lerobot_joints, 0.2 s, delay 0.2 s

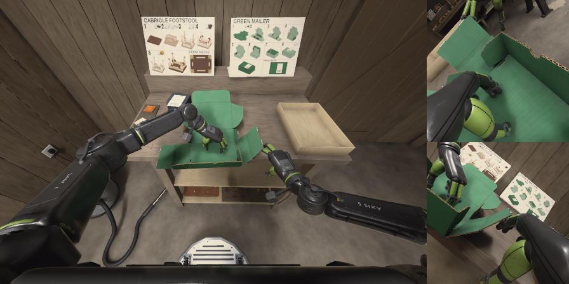R joints 35 72 -78 133 -32 -50 99, 429 -214 912, 57 13 -81, 79 17 59, 92, tips 15 -7 124, 24 99 126, 6 101 125, -10 40 66, -22 39 59. L joints 68 18 -76 67 99 -64 -58, 519 -5 877, 1 -1 -100, 11 99 -1, 55, tips 14 -13 124, 24 -82 126, 7 -82 126, -10 -40 66, -22 -39 59. Torso joints 442. Base. Head 0 49. Camera 98 -1 1409, 66 0 -75, 0 -100 0
{"right_j1.pos": 35.2, "right_j2.pos": 72.4, "right_j3.pos": -77.7, "right_j4.pos": 133.1, "right_j5.pos": -32.0, "right_j6.pos": -50.1, "right_j7.pos": 98.6, "right_grip.pos": 96, "right_thumb_x.pos": 14.8, "right_thumb_y.pos": -6.7, "right_thumb_z.pos": 124.0, "right_index_x.pos": 23.6, "right_index_y.pos": 99.4, "right_index_z.pos": 125.8, "right_middle_x.pos": 6.2, "right_middle_y.pos": 101.2, "right_middle_z.pos": 125.3, "right_ring_x.pos": -9.9, "right_ring_y.pos": 40.5, "right_ring_z.pos": 65.8, "right_little_x.pos": -21.5, "right_little_y.pos": 38.6, "right_little_z.pos": 59.3, "left_j1.pos": 68.3, "left_j2.pos": 18.1, "left_j3.pos": -76.3, "left_j4.pos": 66.5, "left_j5.pos": 99.1, "left_j6.pos": -64.2, "left_j7.pos": -57.9, "left_grip.pos": 57, "left_thumb_x.pos": 14.4, "left_thumb_y.pos": -12.5, "left_thumb_z.pos": 124.1, "left_index_x.pos": 24.0, "left_index_y.pos": -82.5, "left_index_z.pos": 125.7, "left_middle_x.pos": 6.5, "left_middle_y.pos": -82.2, "left_middle_z.pos": 125.5, "left_ring_x.pos": -9.6, "left_ring_y.pos": -40.4, "left_ring_z.pos": 66.0, "left_little_x.pos": -21.6, "left_little_y.pos": -39.2, "left_little_z.pos": 59.3, "t1.pos": 442.0, "forward.pos": 0.0, "left.pos": 0.0, "turn_left.pos": 0.0, "pan.pos": -0.1, "tilt.pos": 48.7}

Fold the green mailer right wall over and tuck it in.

{"right_j1.pos": 51.9, "right_j2.pos": 63.8, "right_j3.pos": -75.4, "right_j4.pos": 138.0, "right_j5.pos": 8.7, "right_j6.pos": -63.6, "right_j7.pos": 74.6, "right_grip.pos": 96, "right_thumb_x.pos": 14.8, "right_thumb_y.pos": -6.7, "right_thumb_z.pos": 124.0, "right_index_x.pos": 23.7, "right_index_y.pos": 100.7, "right_index_z.pos": 125.4, "right_middle_x.pos": 6.2, "right_middle_y.pos": 100.2, "right_middle_z.pos": 125.3, "right_ring_x.pos": -9.9, "right_ring_y.pos": 40.4, "right_ring_z.pos": 66.0, "right_little_x.pos": -20.5, "right_little_y.pos": 38.4, "right_little_z.pos": 59.3, "left_j1.pos": 67.6, "left_j2.pos": 17.8, "left_j3.pos": -76.7, "left_j4.pos": 65.9, "left_j5.pos": 98.9, "left_j6.pos": -63.9, "left_j7.pos": -58.5, "left_grip.pos": 42, "left_thumb_x.pos": 14.4, "left_thumb_y.pos": -17.5, "left_thumb_z.pos": 124.0, "left_index_x.pos": 22.9, "left_index_y.pos": -84.4, "left_index_z.pos": 124.6, "left_middle_x.pos": 6.5, "left_middle_y.pos": -82.1, "left_middle_z.pos": 124.5, "left_ring_x.pos": -9.7, "left_ring_y.pos": -40.5, "left_ring_z.pos": 66.2, "left_little_x.pos": -21.4, "left_little_y.pos": -39.2, "left_little_z.pos": 59.3, "t1.pos": 441.7, "forward.pos": 0.1, "left.pos": -0.1, "turn_left.pos": 0.0, "pan.pos": 0.0, "tilt.pos": 48.6}
